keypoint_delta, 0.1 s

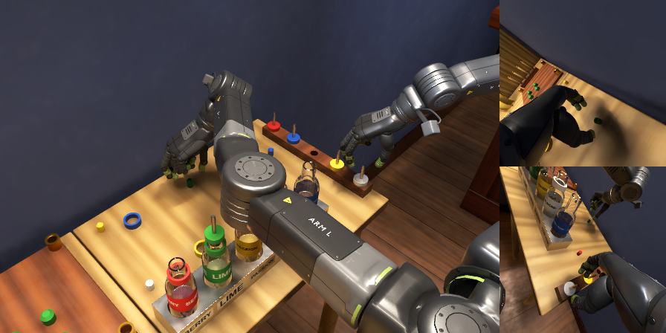R 262 683 741, 1 100 0, -99 1 14, 45, tips 15 17 124, 24 77 126, 6 77 126, -10 40 66, -21 39 59. L -140 713 744, 0 100 -1, 94 0 34, 49, tips 15 -15 125, 24 -79 126, 6 -79 125, -10 -40 66, -21 -39 59. Base. Camera 775, 0 69 73, 100 0 0

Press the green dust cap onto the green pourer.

R500500500505500499496500501t500500500i500500500m500500500r500500500l500500500 L500515507493501503503500501t500500500i500500500m500500500r500500500l501500499 B500500500
